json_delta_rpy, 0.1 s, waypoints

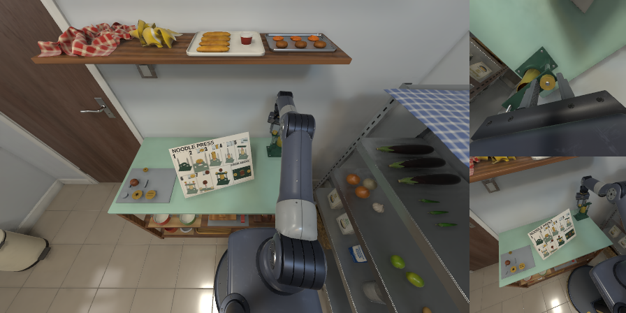R 727 -91 191, 1 1 -100, 38 93 1, 37. Base. Head 0 52. Camera 18 153 849, 62 0 -79, 0 -100 0

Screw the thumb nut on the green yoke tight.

{"arm": {"position": {"x": -0.4, "y": 0.0, "z": -0.2}, "rotation": {"roll": -0.4, "pitch": 0.2, "yaw": 42.7}}, "base": {"forward": 0.0, "left": -0.2, "turn_left": 0.0}, "head": {"pan": 0.3, "tilt": -0.6}}
